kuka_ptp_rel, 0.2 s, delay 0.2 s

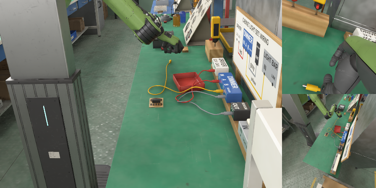R joints -9 41 102 -93 114, 376 -495 55, 22 -8 -97, -23 -97 3, 10, tips 17 29 107, 18 65 108, 6 44 74, -10 40 66. Torso joints 792. Base. Camera -1177 -520 553, 90 12 -42, 11 -99 -6

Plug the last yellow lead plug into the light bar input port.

PTP_REL {A1 0.80, A2 -1.88, A3 -3.25, A4 3.77, A5 -2.55}
GRIP(10.2)
